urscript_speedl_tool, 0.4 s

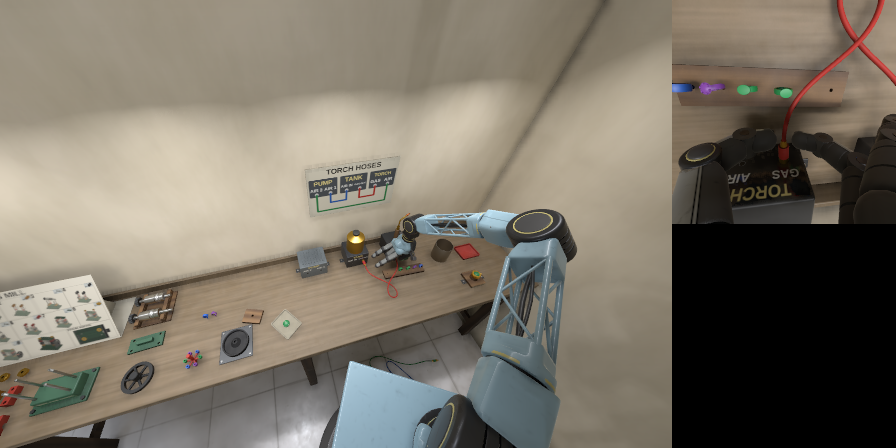R 325 985 716, -11 99 2, -97 -10 -20, 17, tips 0 -21 158, 30 124 158, 0 20 160, -30 123 158. Base. Head 15 45. Camera 1829, 0 71 71, 100 0 0

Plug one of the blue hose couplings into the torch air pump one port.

speedl(in_tool([-0.001, 0.003, -0.032, 0.00, 0.00, 0.00]), a=5)
rq_move(225)
set_thumb([0.000, 0.000, 0.000])
set_index([0.000, 0.000, 0.000])
set_middle([0.000, 0.000, 0.000])
set_ring([0.000, 0.000, 0.000])
set_base([0.000, 0.000, 0.000])
set_head([0.00, 0.00])
